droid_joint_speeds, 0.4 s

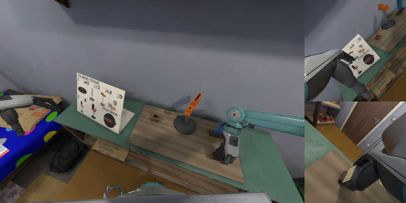R joints 73 67 -105 98 105 -82 -134, 277 -373 75, 0 -1 -100, -94 34 0, 54, tips 15 13 124, 21 81 125, 4 82 125. L joints 1 56 38 126 83 -98 -9, 347 403 322, 0 -1 -100, -87 49 0, 96, tips 15 12 123, 21 -106 124, 4 -106 125. Torso joints 383. Base. Camera 124 -3 640, 69 -2 -73, -3 -100 0

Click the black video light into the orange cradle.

[0.19, 0.25, 0.25, 0.20, 0.35, -0.04, 0.67, 0.60, 0.000, 0.000, 0.000, 0.000, 0.000, 0.000, 0.000, 0.000, 0.000, 0.00, 0.00, 0.00, 0.00, 0.00, 0.00, 0.00, 0.00, 0.000, 0.000, 0.000, 0.000, 0.000, 0.000, 0.000, 0.000, 0.000, 0.000, 0.000, 0.000, 0.000]
